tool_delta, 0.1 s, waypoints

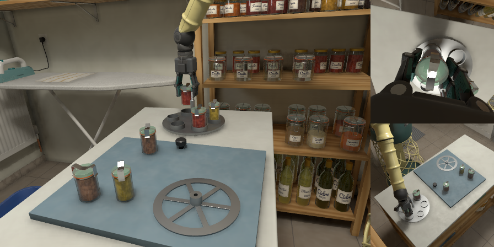R -9 298 1108, -1 100 0, 92 1 -40, 56. Base. Camera 410, -2 37 93, 100 6 0

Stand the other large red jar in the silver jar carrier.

R500500511500500500492 B500500500
